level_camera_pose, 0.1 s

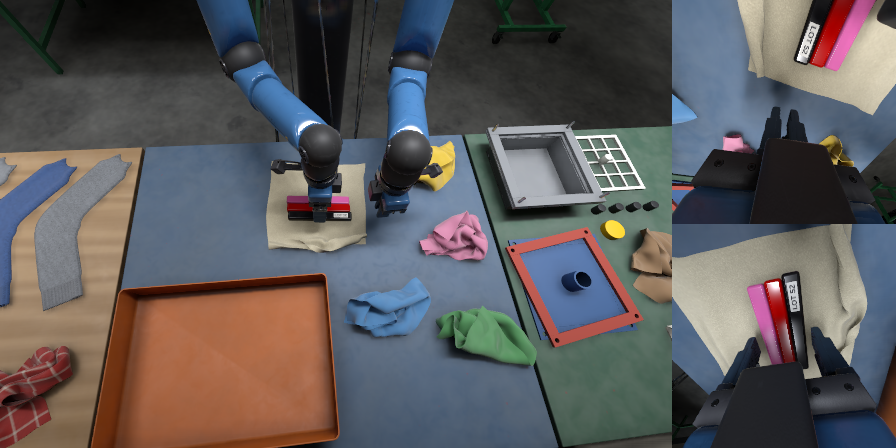R -2 664 333, 0 100 0, 1 0 -100, 74. L 147 643 311, 0 100 0, -13 0 99, 13. Base. Camera 704, 5 92 39, 100 -6 0
R499666333500600500501500400074 L537661328500600500487500599013 B500500500

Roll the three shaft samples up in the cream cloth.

R499664333500600500501500400074
